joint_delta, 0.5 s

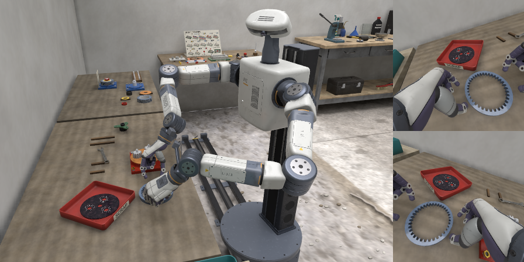R joints 90 16 -110 94 -134 60 -60, 601 50 38, 6 37 -93, 97 -26 -4, 31, tips 15 15 124, 15 79 125, 7 43 74, -10 40 66, -21 40 59. L joints 54 49 -58 92 65 -54 39, 629 202 41, -7 -37 -93, -100 9 4, 30, tips 15 -15 124, 15 -78 125, 6 -43 75, -10 -40 66, -21 -39 60. Torso joints 611. Base. Camera 835 1022 705, -36 -83 -44, -92 40 -1

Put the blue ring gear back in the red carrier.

R504498495500502497504501t500500500i500501500m500501499r500500500l500500499 L500500500500499501501495t500498500i505500500m499506498r500505498l501504500
